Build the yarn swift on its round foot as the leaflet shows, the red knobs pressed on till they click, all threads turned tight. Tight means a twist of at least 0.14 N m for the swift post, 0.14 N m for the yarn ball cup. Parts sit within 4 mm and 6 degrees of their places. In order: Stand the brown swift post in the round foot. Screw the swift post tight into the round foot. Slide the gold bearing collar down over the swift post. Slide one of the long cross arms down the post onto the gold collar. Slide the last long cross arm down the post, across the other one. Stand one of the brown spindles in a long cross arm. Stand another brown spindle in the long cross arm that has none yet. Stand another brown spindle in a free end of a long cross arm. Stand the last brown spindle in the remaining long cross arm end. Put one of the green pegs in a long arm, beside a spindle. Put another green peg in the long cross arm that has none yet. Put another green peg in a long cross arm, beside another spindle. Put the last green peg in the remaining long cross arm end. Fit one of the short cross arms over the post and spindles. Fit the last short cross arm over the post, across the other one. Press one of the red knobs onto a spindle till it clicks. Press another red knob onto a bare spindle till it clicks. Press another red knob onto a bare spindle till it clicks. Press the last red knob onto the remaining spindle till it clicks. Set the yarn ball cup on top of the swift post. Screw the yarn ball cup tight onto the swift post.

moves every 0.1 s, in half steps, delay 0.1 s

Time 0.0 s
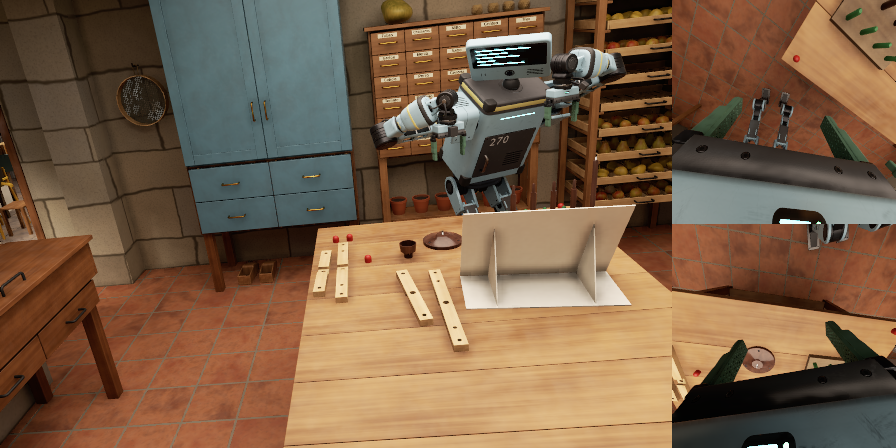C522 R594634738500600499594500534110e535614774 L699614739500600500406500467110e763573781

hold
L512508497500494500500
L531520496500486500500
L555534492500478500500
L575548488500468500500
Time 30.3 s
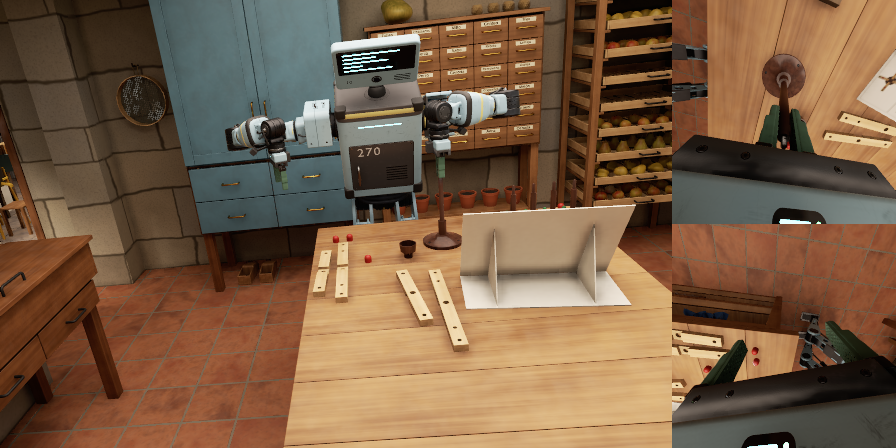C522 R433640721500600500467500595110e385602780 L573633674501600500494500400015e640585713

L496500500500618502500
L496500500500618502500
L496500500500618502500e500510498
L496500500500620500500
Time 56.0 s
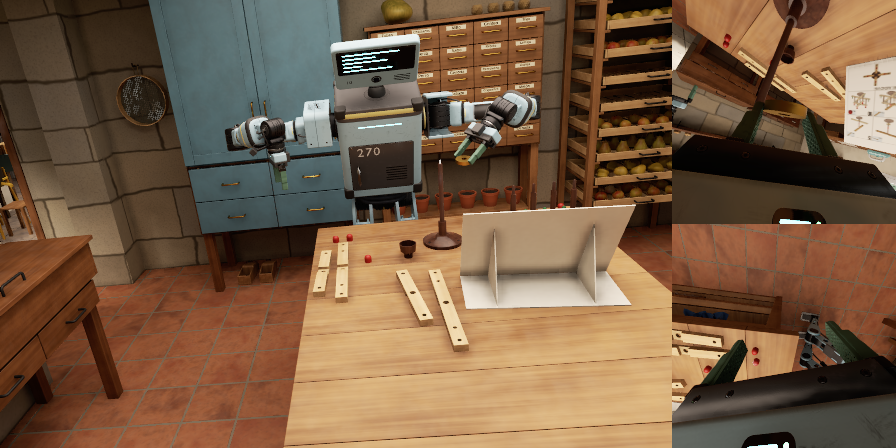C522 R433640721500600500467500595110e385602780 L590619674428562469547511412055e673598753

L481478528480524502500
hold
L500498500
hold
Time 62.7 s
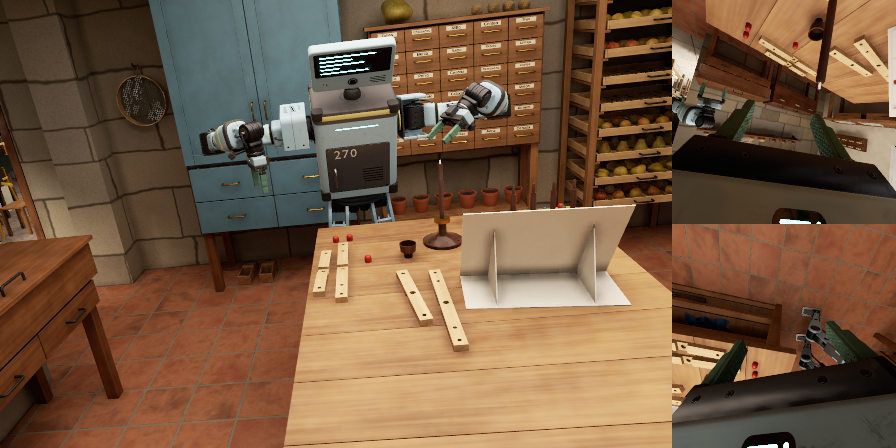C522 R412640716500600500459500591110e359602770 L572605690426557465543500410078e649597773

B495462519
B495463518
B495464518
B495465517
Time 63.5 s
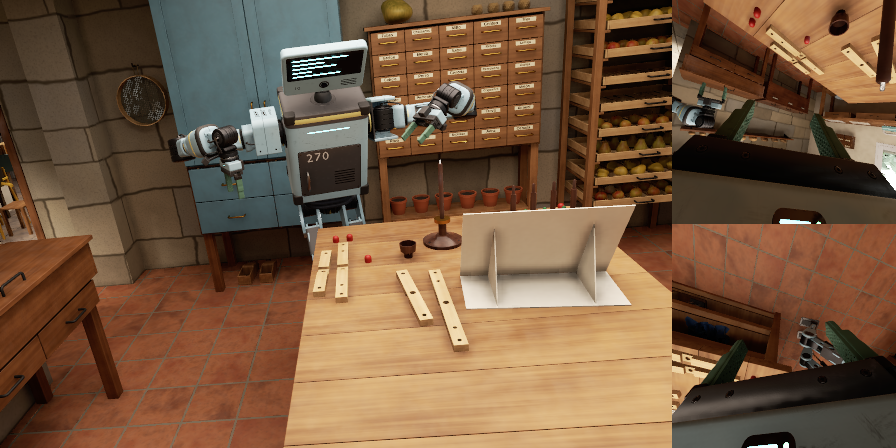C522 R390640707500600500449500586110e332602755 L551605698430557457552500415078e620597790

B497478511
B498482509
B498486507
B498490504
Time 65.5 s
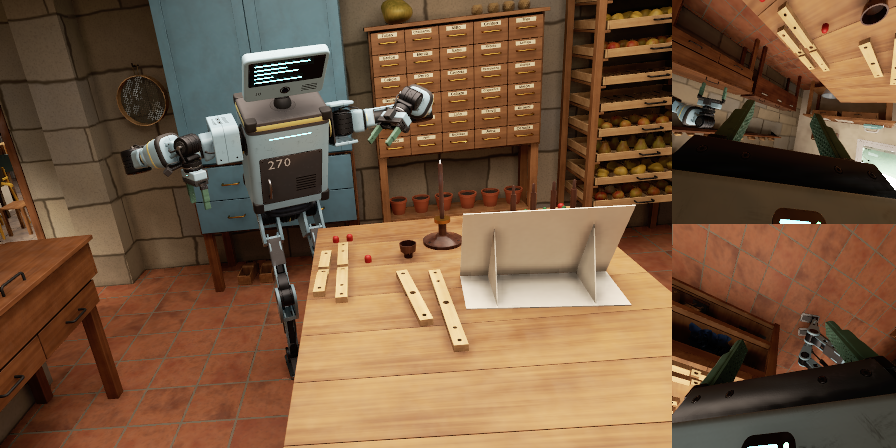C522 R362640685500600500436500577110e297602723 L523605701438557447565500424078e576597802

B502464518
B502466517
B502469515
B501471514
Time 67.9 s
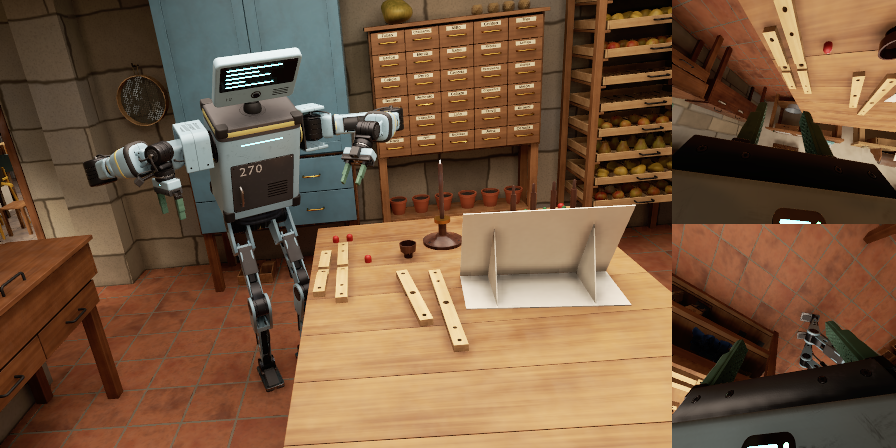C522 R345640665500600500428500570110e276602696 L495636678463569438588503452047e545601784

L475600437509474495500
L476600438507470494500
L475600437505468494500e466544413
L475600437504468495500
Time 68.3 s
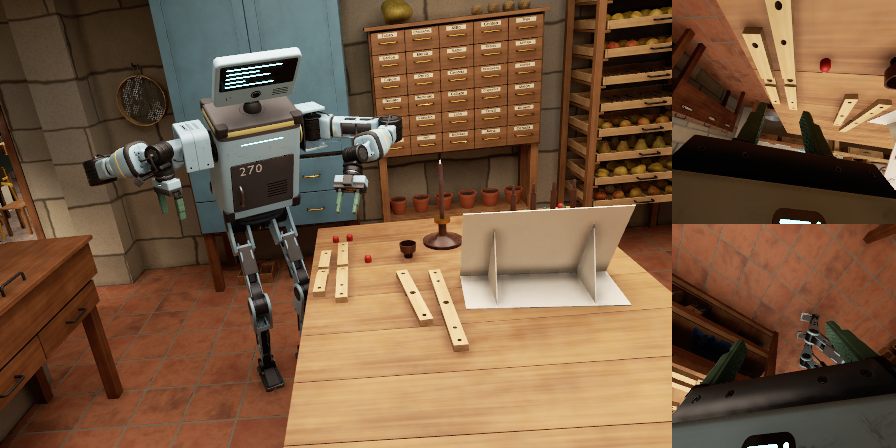C522 R345640665500600500428500570110e276602696 L489657664478575437595502469047e541608765

L477596441504466497500
L481580451501470498500
L486558464499478497500
L495530482499488497500
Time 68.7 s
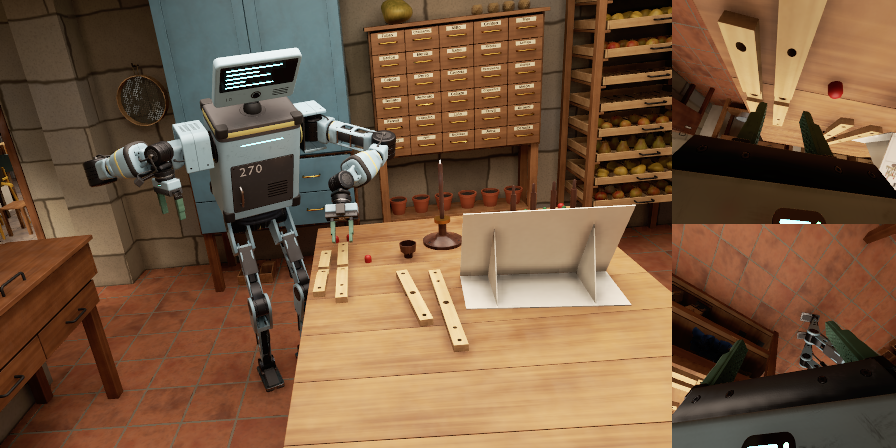C522 R345640665500600500428500570110e276602696 L483677652494577436600501492047e531620749

L501510494
L503500499500498500500
hold
L498504499
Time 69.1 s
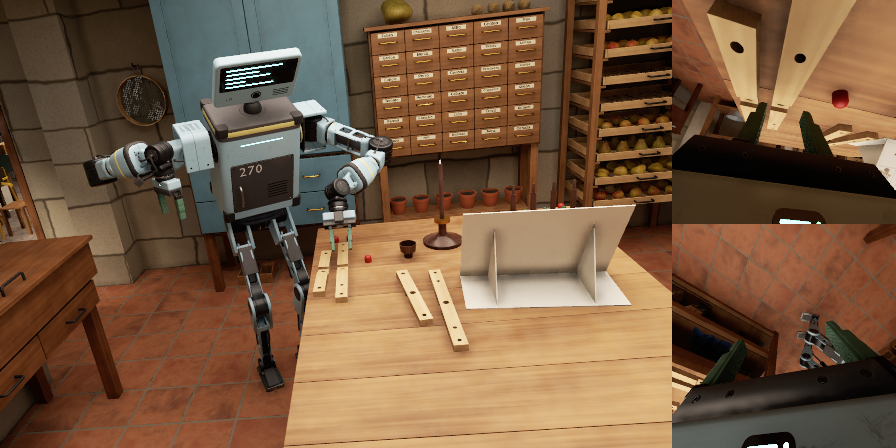C522 R345640665500600500428500570110e276602696 L483681650498577436600500497047e529623746

L498522490
L497540483498502499500e485516486
L496548480
L497544483
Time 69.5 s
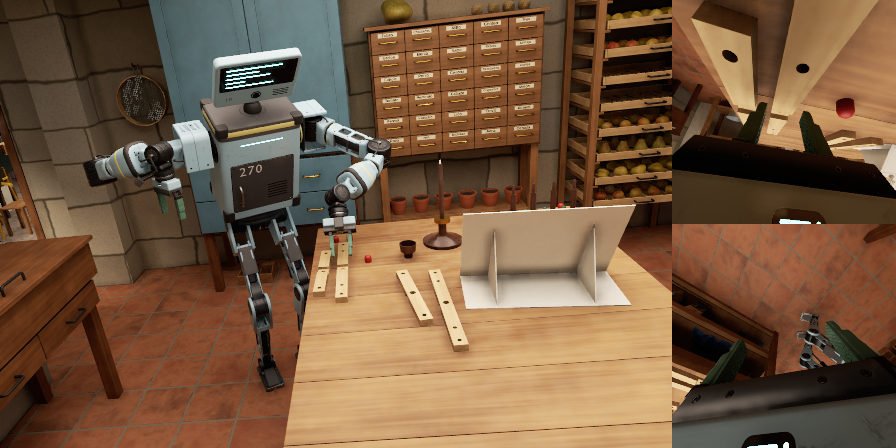C522 R345640665500600500428500570110e276602696 L482687647498576435600500497047e527625745

L500528491
hold
hold
L500500500500500500460
L500502500500500500460
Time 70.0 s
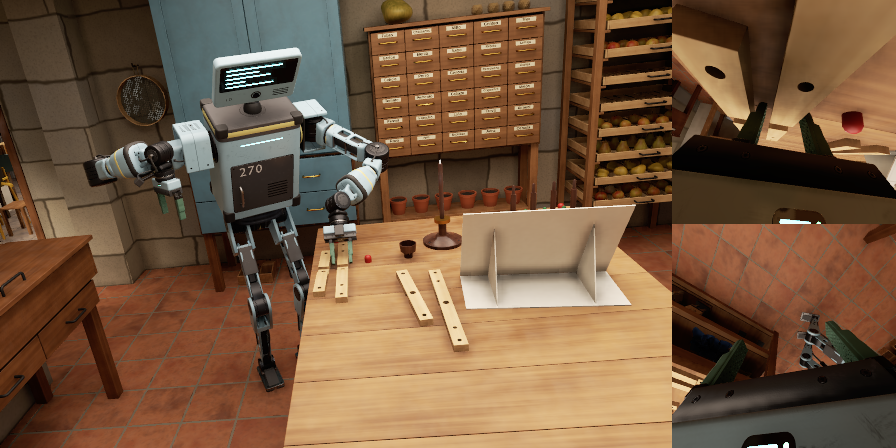C522 R345640665500600500428500570110e276602696 L482691645498576435600500496047e524628743

L500500500500500500460
hold
hold
L500500500500500500464
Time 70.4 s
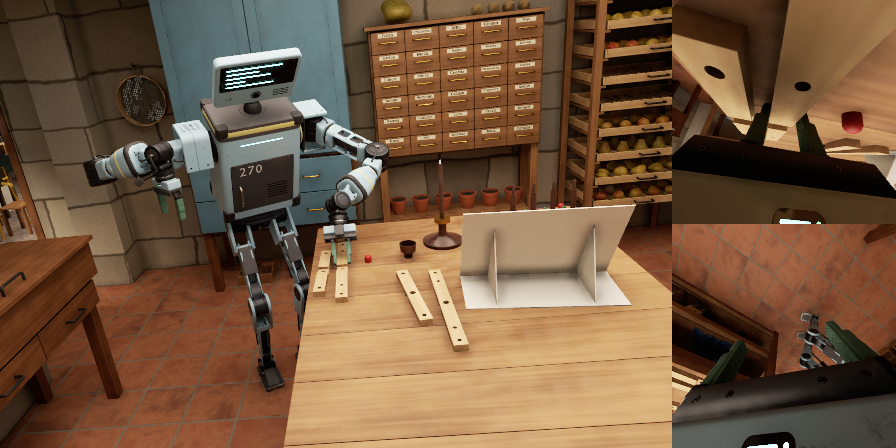C522 R345640665500600500428500570110e276602696 L482691645498576435600500497036e524628743

L500498500
L500482500
L500460500
L501440498
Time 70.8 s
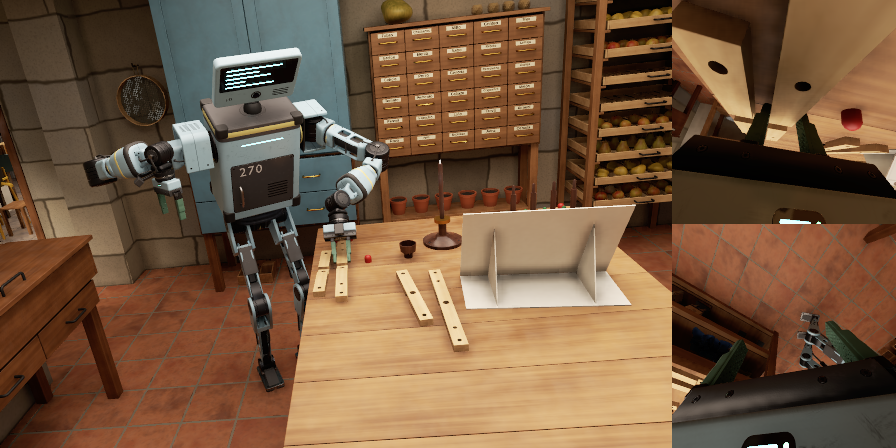C522 R345640665500600500428500570110e276602696 L482689645498576435600500497036e525628743

L499436502e512462499
L498440499
L498452499
L500474500
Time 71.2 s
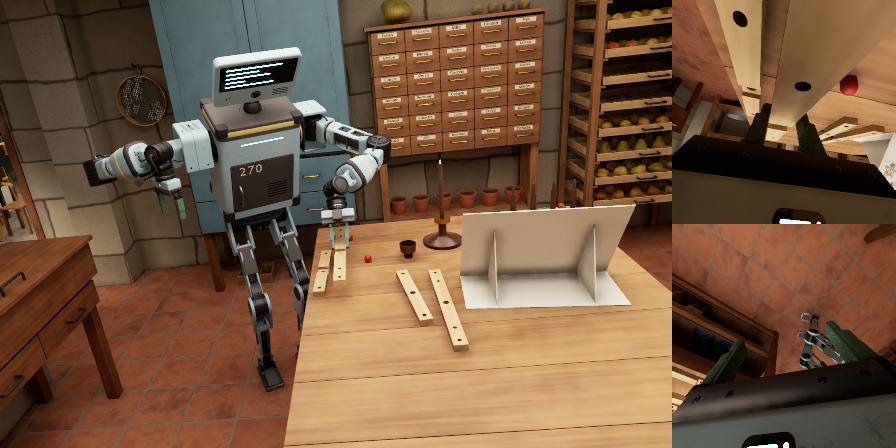C522 R345640665500600500428500570110e276602696 L482676645498576435600500497036e527620743

hold
hold
hold
L516484508500494500500
L537468515500490500500
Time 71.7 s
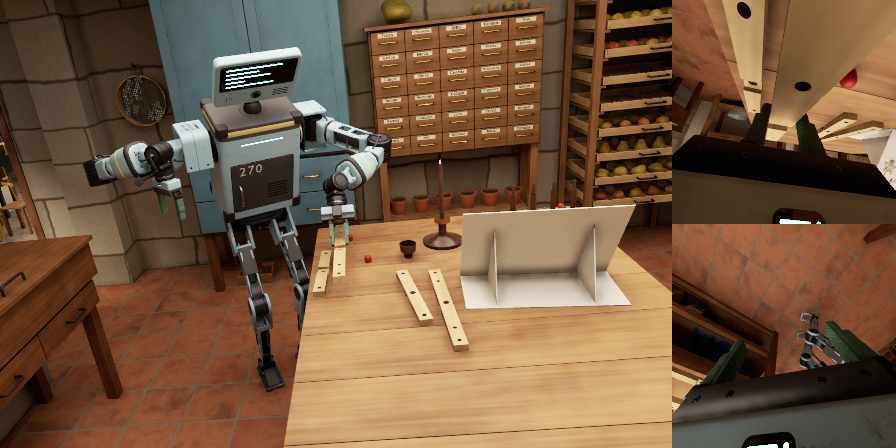C522 R345640665500600500428500570110e276602696 L482674645498576435600500497036e528619743

L560452522500484500500
L577440530502478501500e533464538
L586430534502474501500e534456545
L587428535500474500500e532458549
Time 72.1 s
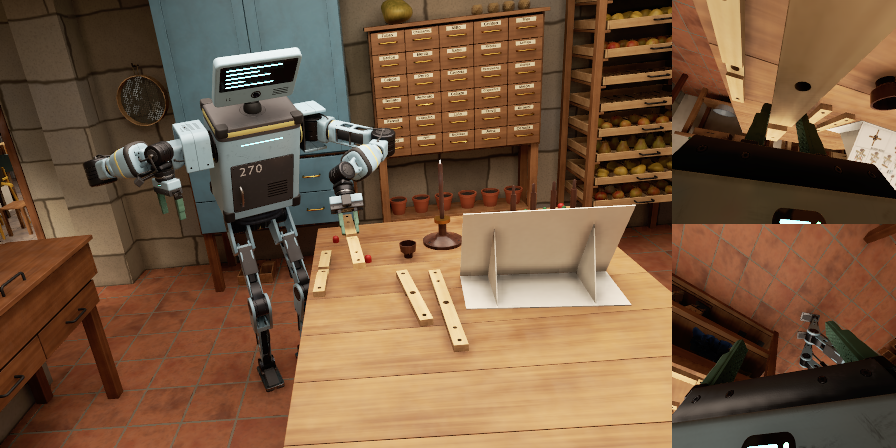C522 R345640665500600500428500570110e276602696 L494665650506577436600500509036e533614749

L589426536500474500500
L588430538500472500500
L588424538500472500500
L588428539501474498500
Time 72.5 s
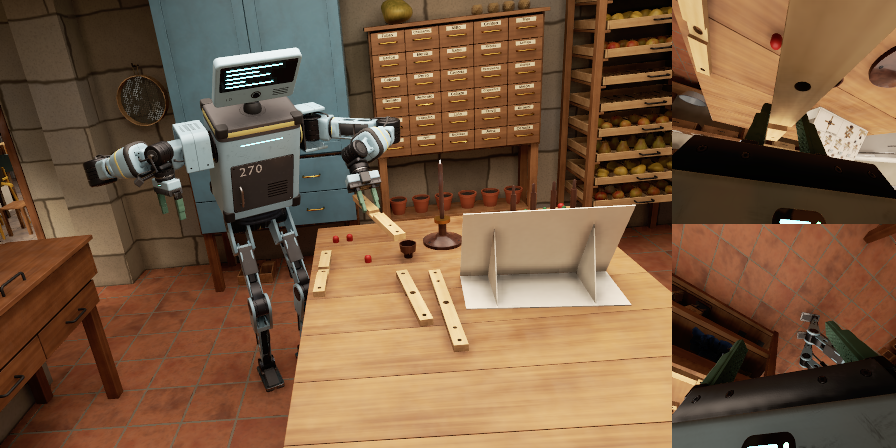C522 R345640665500600500428500570110e276602696 L514649658518577439596500529036e539605760

L590426538499474497500e515464543
L589426540498472499500
L588426539498472499500
L588428539498474499500
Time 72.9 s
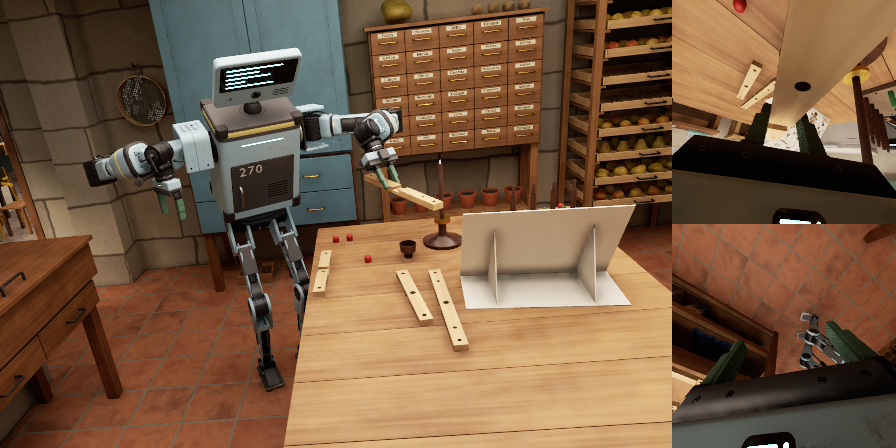C522 R345640665500600500428500570110e276603696 L533633666531577445588500548036e543598769

L586430539498474499500
L579434533498476499500
L562446527498480499500
L544462519498486499500e500484509
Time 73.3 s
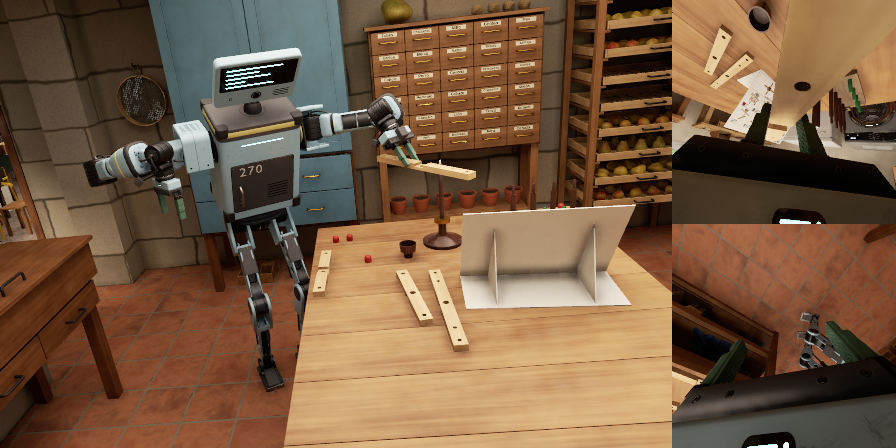C522 R345640665500600500428500570110e276603696 L552618674541577451577500564036e544594775

L523480508e499486502
L507494503500498500500
hold
L500498500
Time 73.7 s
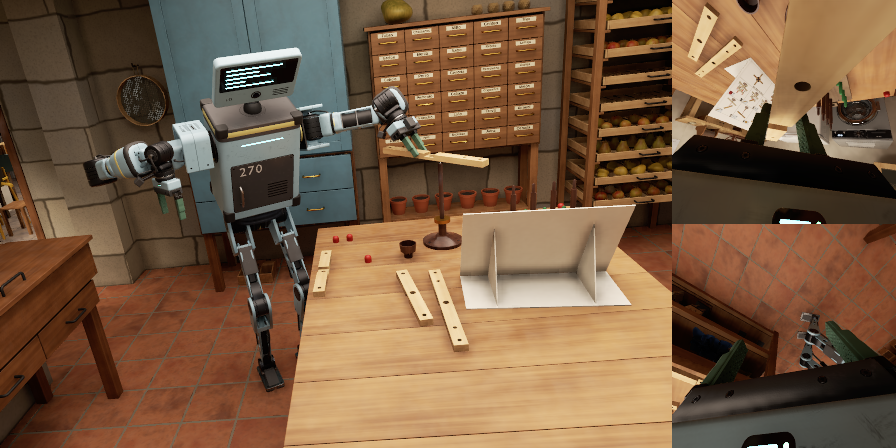C522 R345640665500600500428500570110e276602696 L558613677544577453573500569036e544592777

L502498501499500497500
L517502510
L533510520
L536516522498500499500
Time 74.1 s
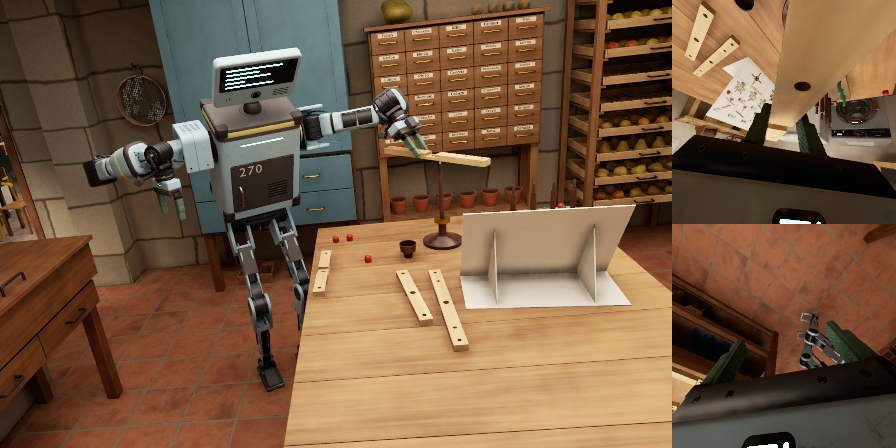C522 R345640665500600500428500570110e276602696 L560613678545576453573500569036e544592778

L527522517
L515528510499500497500
L503538504
L498564499
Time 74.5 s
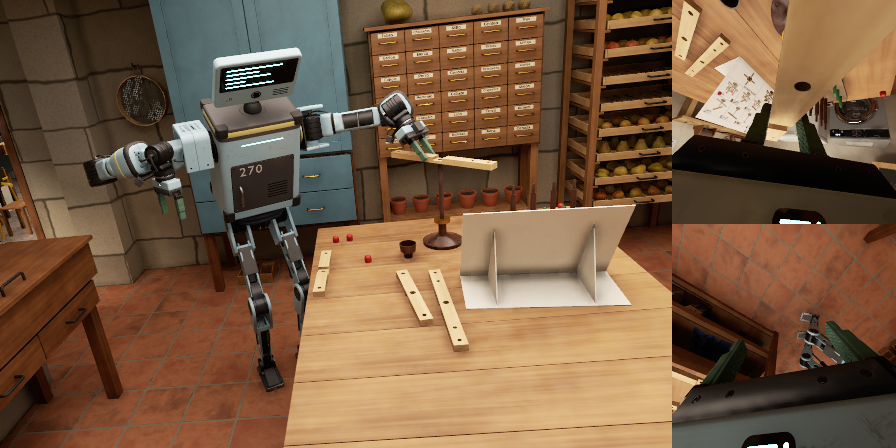C522 R345640665500600500428500570110e276602696 L566619681545576453573499569036e545595782

L500590500
L502606501
L502608501e501528507
L500608500e499526502
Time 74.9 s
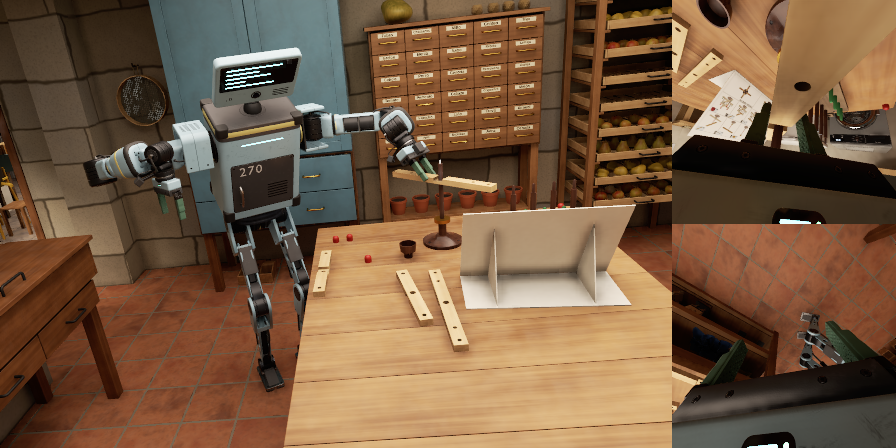C522 R345640665500600500428500570110e276602696 L565639681545576453573499569036e546601784

L500604500e498530495
L500598500e497530492
L502590501
L501560498
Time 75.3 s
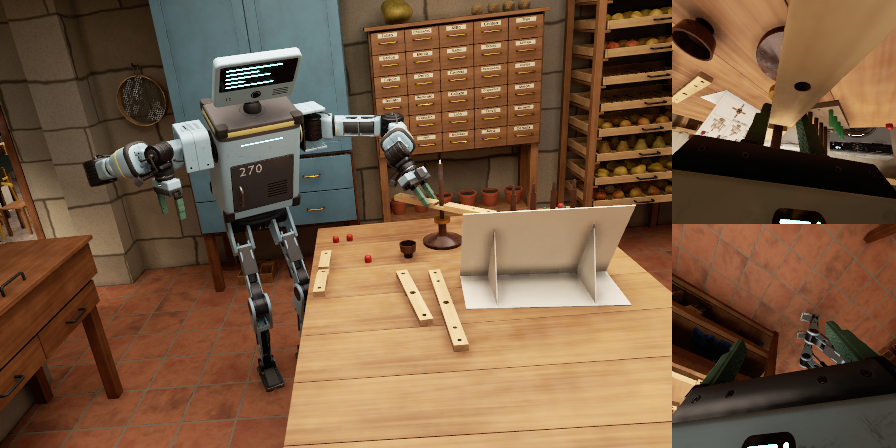C522 R345640665500600500428500570110e276602696 L565662681545576453573500569036e545607784

L502538501
L500516500
hold
hold
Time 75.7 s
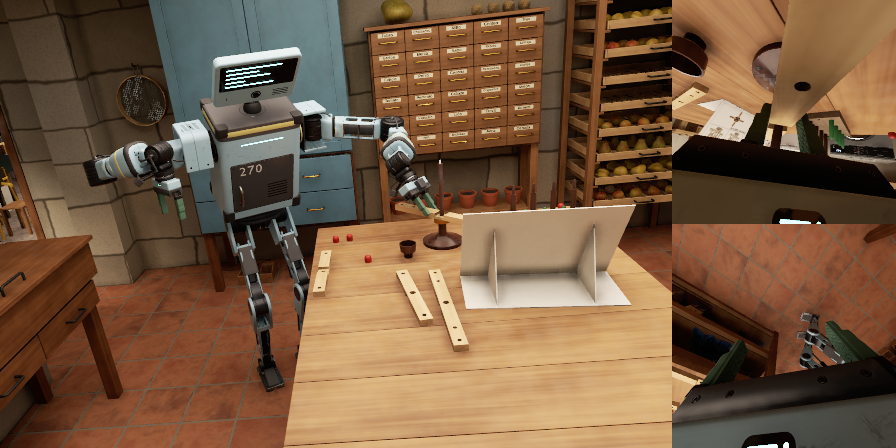C522 R345640665500600500428500570110e276602696 L565669681545576453573500568036e545611783

L501500498500500500516
hold
hold
hold
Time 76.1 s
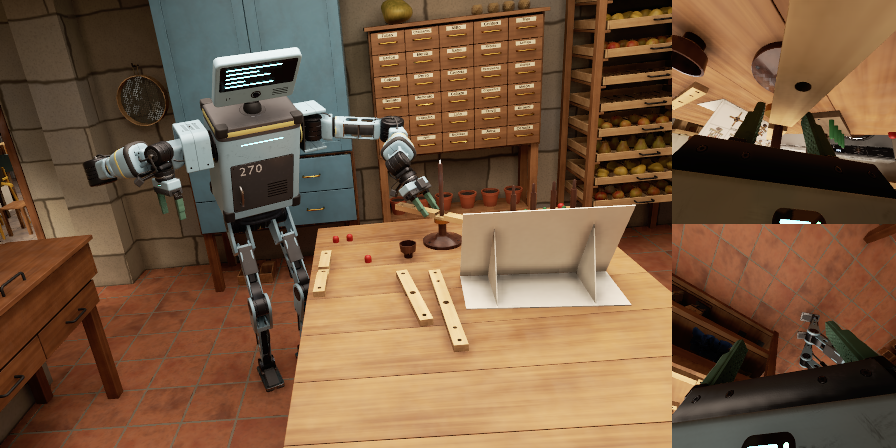C522 R345640665500600500428500570110e276602696 L565669681545576453573500568052e545611783

L499496502
L495478506
L490458513500498500500
L486440520500488500500
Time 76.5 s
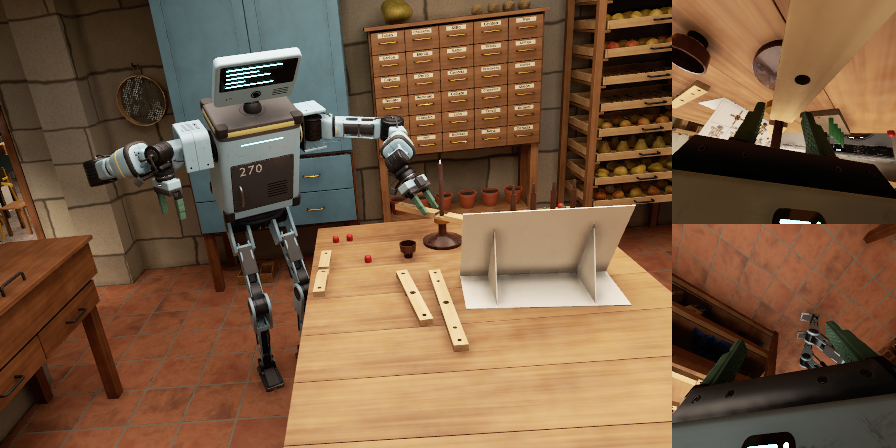C522 R345640665500600500428500570110e276602696 L565665682545576453573500569052e545610784

L484434525499476497500
L482438533497460496500
L483450541495446497500e500484482
L477458544492436498500e499484471
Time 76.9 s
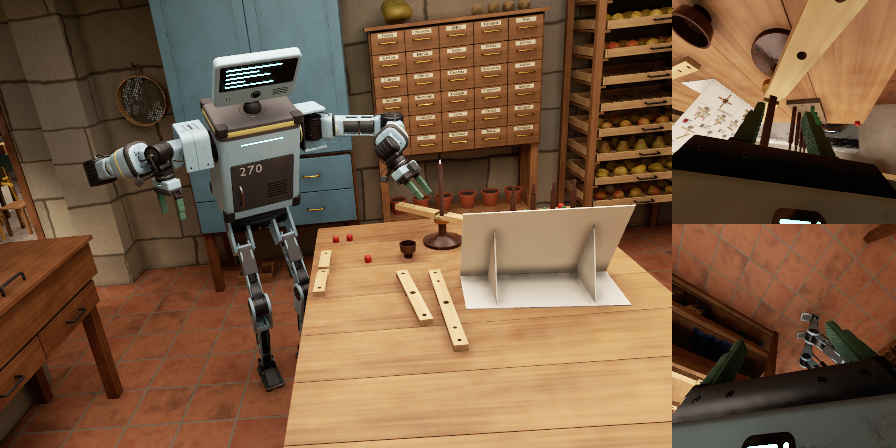C522 R345640665500600500428500570110e276602696 L561652689556574463555500583052e545607786

L471468548492434498500
L462474548496434500500
L460476543498436504500
L464474534502438505500e489490444
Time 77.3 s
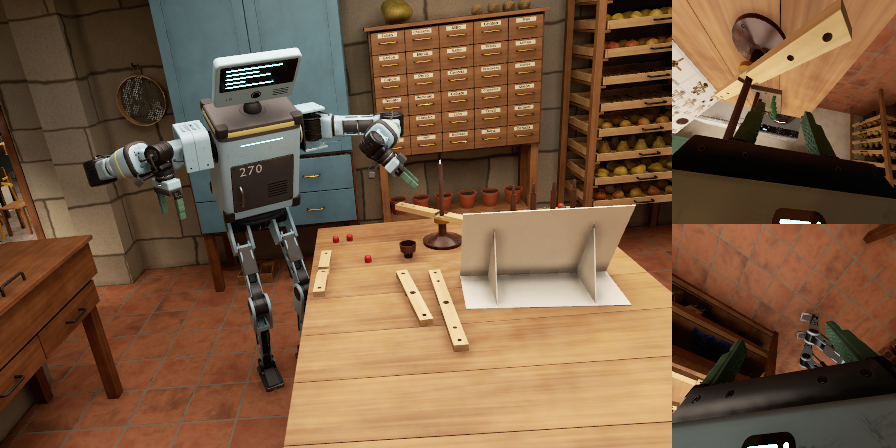C522 R345640665500600500428500570110e276602696 L554645699567573489511505599052e545605779

L469472527506442505500e487466443
L472470522508446506500e484430446
L475472519508450506500e481414456
L487480514505468504500e486444473
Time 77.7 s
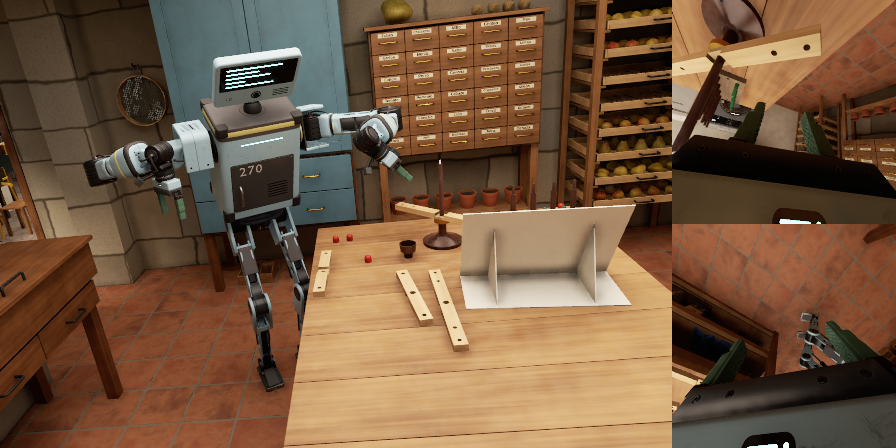C522 R345640665500600500428500570110e276602696 L548639705563575519469501595052e542597768

hold
hold
L500500500500500500500
hold
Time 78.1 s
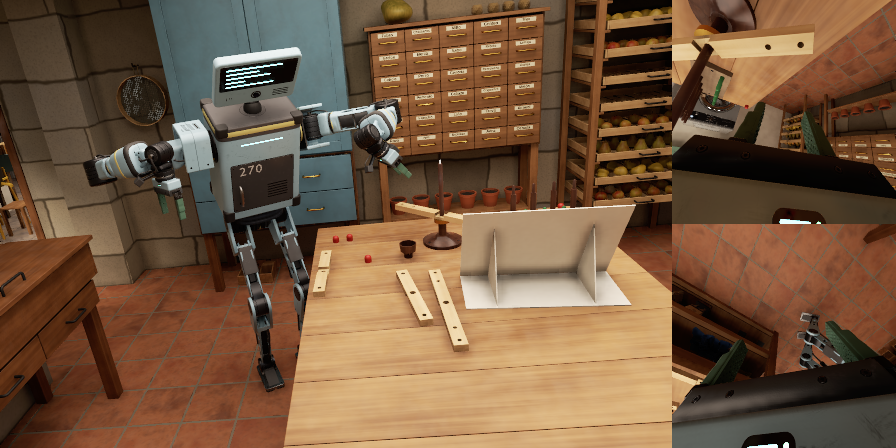C522 R345640665500600500428500570110e276602696 L547638706560576526460499592052e540590764

hold
B501499501
B503496502
B506491502
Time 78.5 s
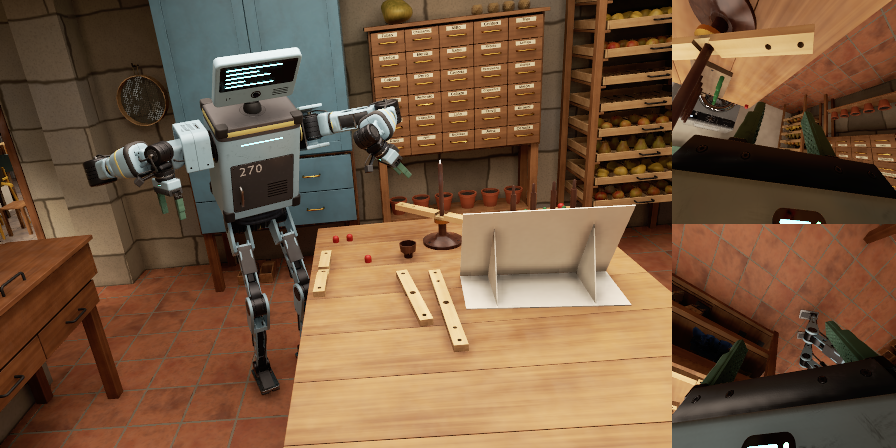C522 R345640665500600500428500570110e276602696 L547637706560576526460500592052e540590764

B509487503
B512484505
B514482507
B515479507
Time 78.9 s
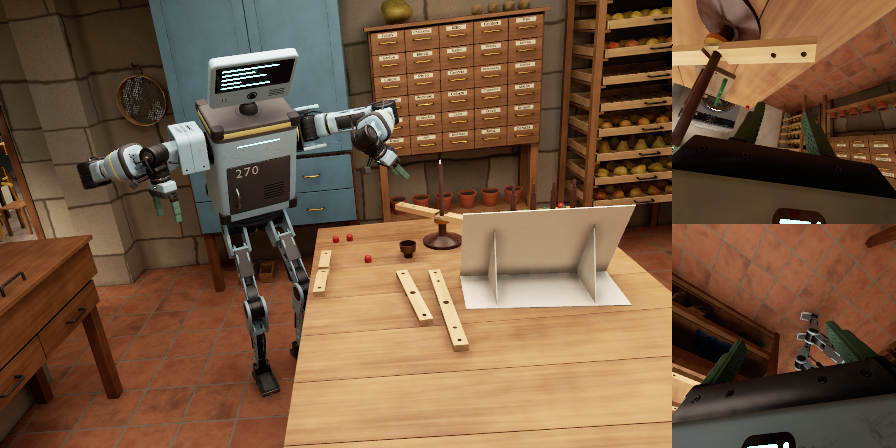C522 R343640657500600500427500569110e274602689 L544637701559576527459500591052e538590760

B517476508
B519473509
B522471510
B523469510
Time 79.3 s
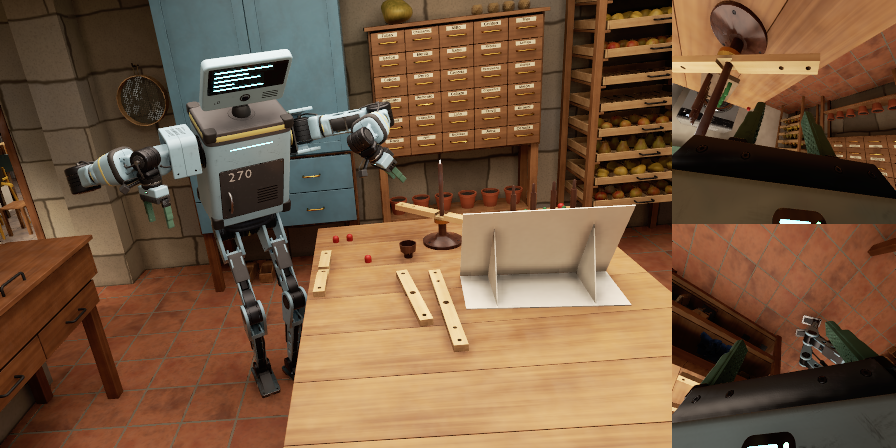C522 R340640644500600500426500567110e270602675 L540637693559576528457500590052e532590753

B524467510
B525465511
B527463512
B528463513
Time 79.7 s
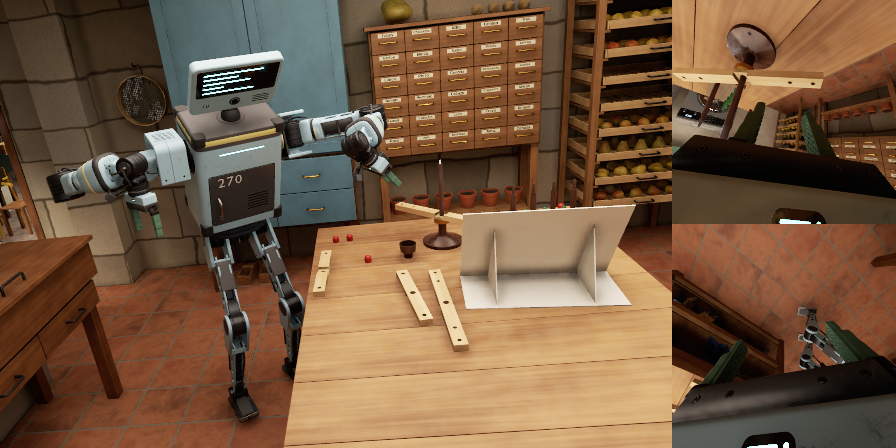C522 R335639626500600500423500564110e265602655 L534637682558576530454500589052e524590741

B528462513
B528462512
B528462512
B528462513
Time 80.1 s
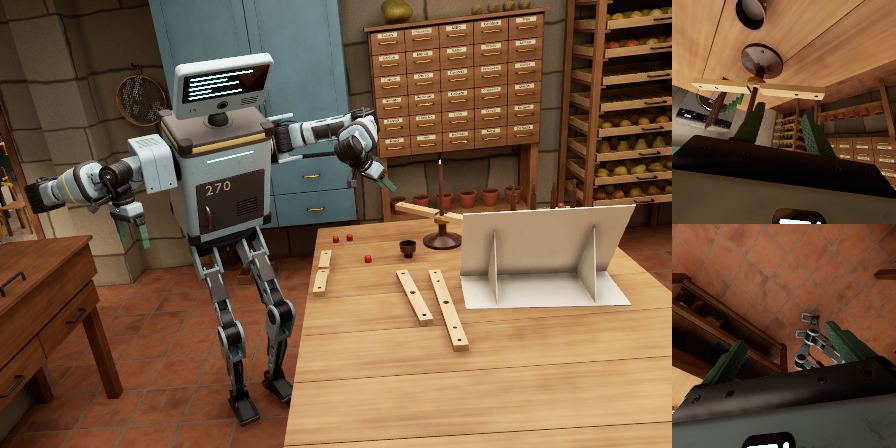C522 R332640605500600500421500561110e261602632 L528638668556576532450500587052e516590727

B527462513
B527463512
B526465511
B525466511
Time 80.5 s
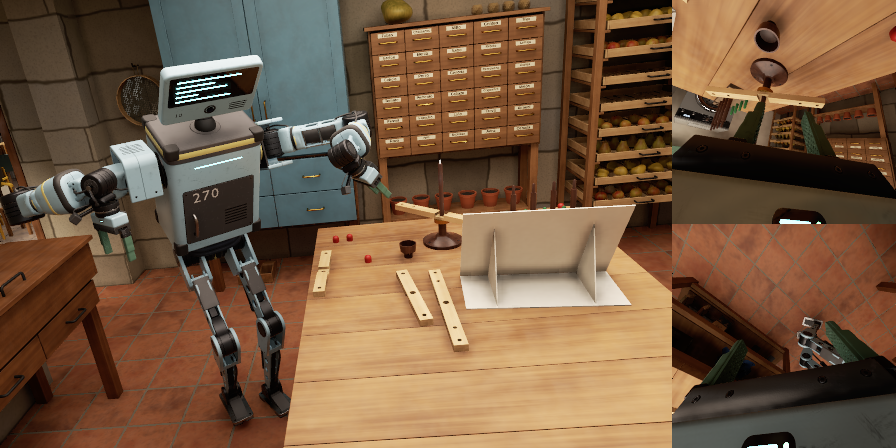C522 R329640585500600500419500558110e257602608 L522637655555576535447500585052e508590714

B524467511
B522470510
L500500500 B520472509
B519475508
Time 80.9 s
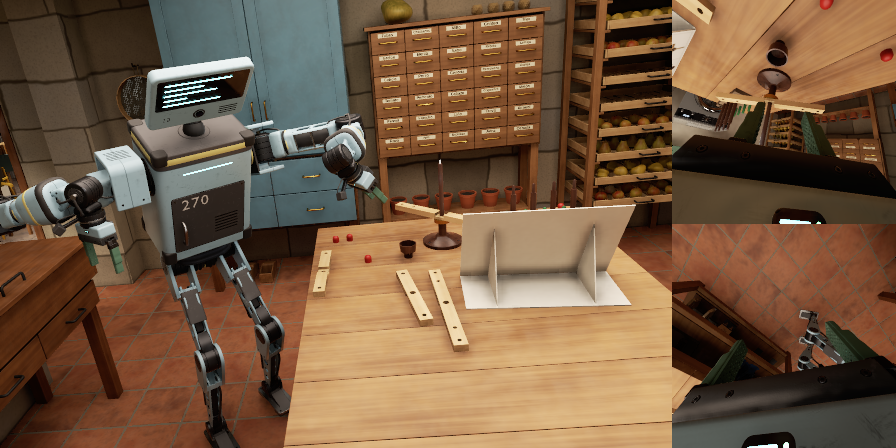C522 R327640567500600500417500556110e254602588 L518638644554576536444500583052e502590702

B517477507
B514480507
B512483506
B510487504
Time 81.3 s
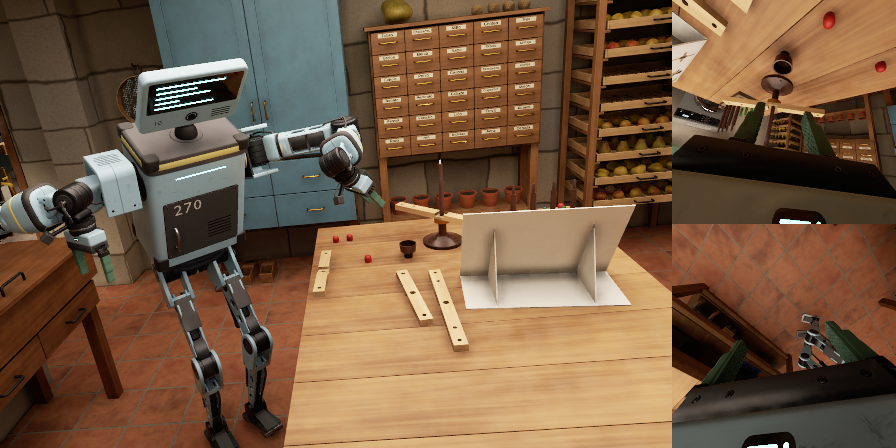C522 R326640555500600500416500554110e252602573 L515638636553576538443499582052e498590693

B507490503
B504493502
hold
B502498501
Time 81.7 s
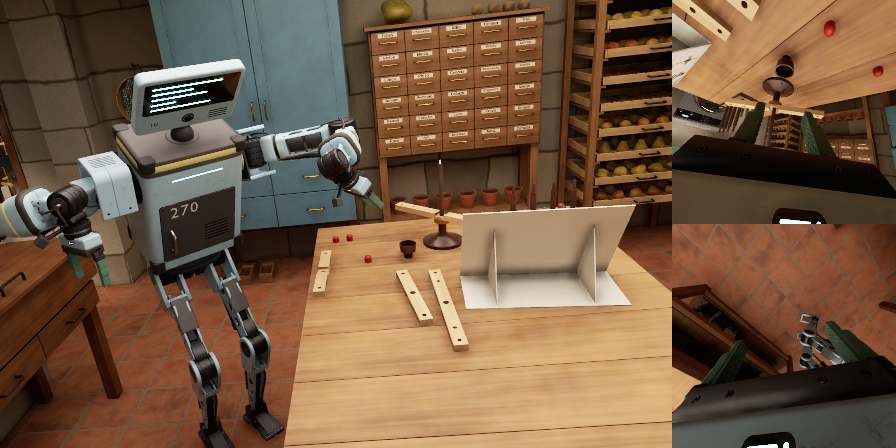C522 R325640550500600500415500553110e252602567 L514638633553576538442499581052e496590689

B506496502
B510492504
B515488505
B520485507
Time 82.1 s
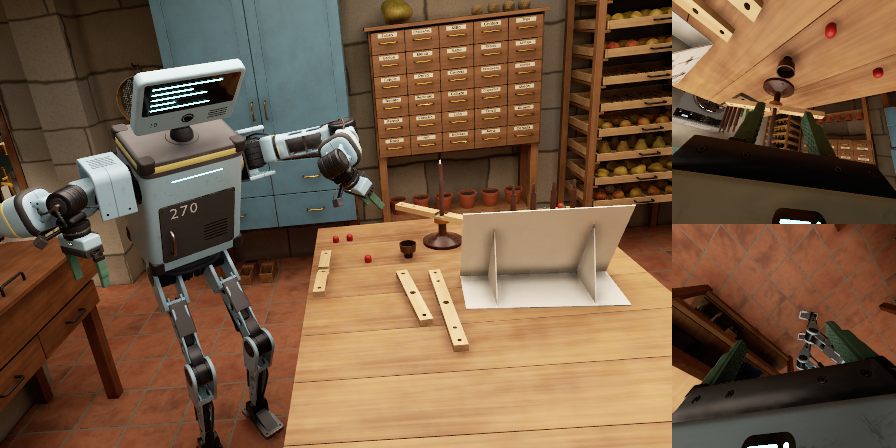C522 R326639547500600500415500552110e252602563 L515638631552576538441500581052e496590687

B524481508
B528478510
B532475511
B535472512
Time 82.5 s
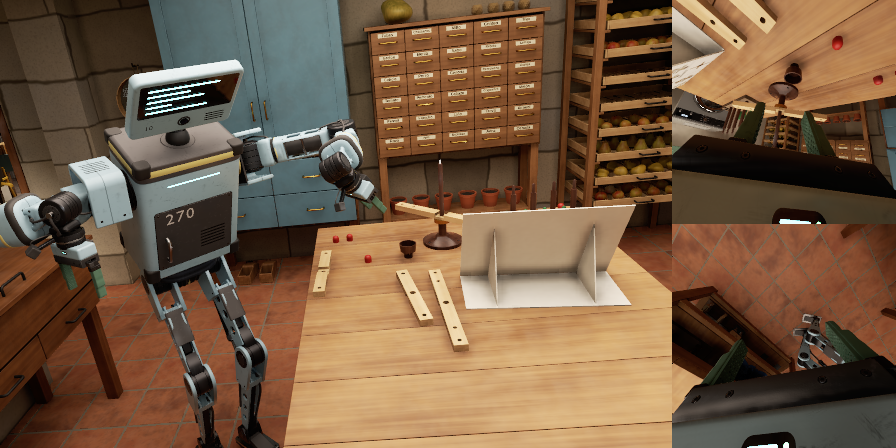C522 R330639532500600500413500550110e255602548 L516638621552576540439500579052e495590678

B538470513
B541468514
B544466515
B545465516
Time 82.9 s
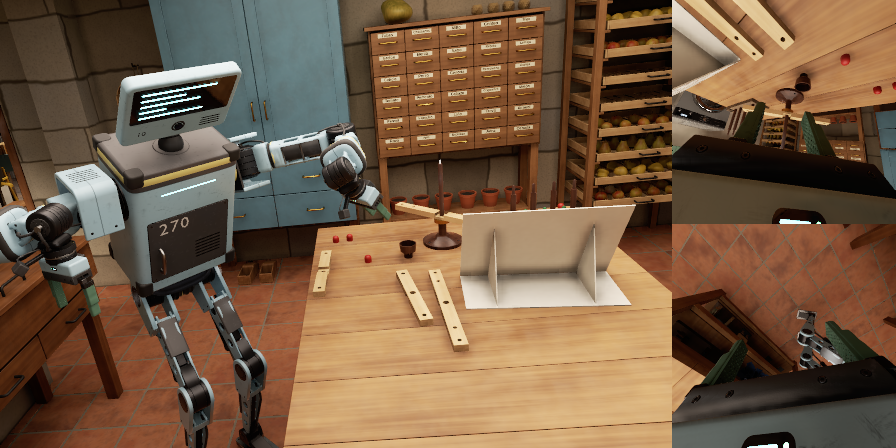C522 R335639509500600500412500547110e260602523 L517637606550576542436500577052e495590662

B546464517
B548463517
B549462517
B548462516
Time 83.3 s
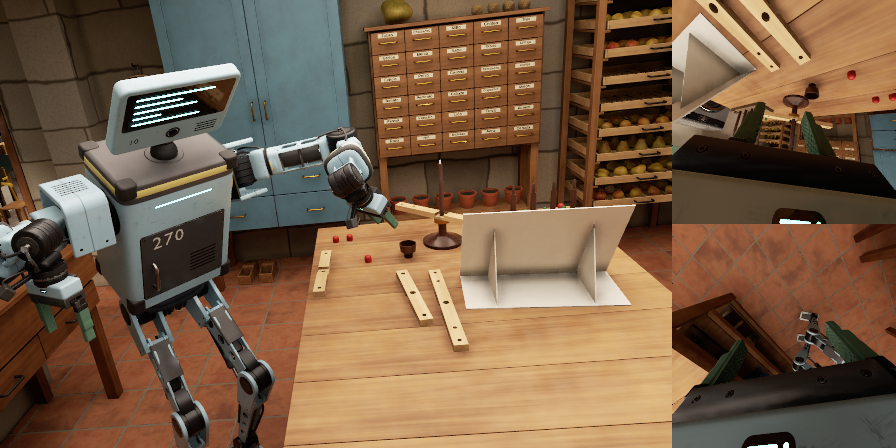C522 R344639482500600500409500542110e268602493 L521637588548576544432500573052e495590643

B548463516
B547464517
B546464517
B544466515
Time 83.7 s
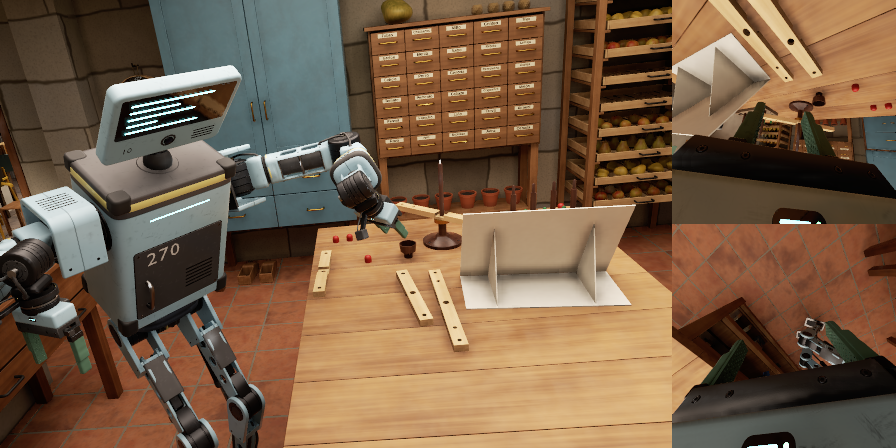C522 R354640455500600500407500537110e277602462 L525638570545576547428500570052e497590624

B542468514
B539469513
B536471513
B532475512
